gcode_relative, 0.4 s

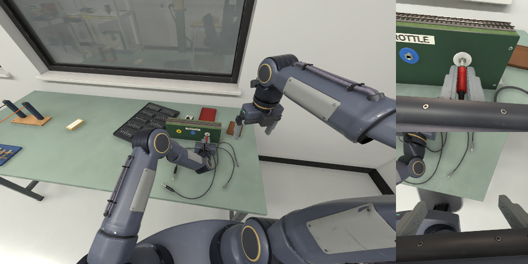R 357 -268 1167, 0 0 -100, 0 -100 0, 110. L 598 -172 876, 91 -31 -26, -32 -95 0, 13. Camera 51 -16 1550, 67 -12 -73, -18 -98 0

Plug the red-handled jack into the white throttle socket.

T2 G91 G1 X8.9 Y-2.6 Z0.9 A0.0 B0.0 C0.0 S0.1
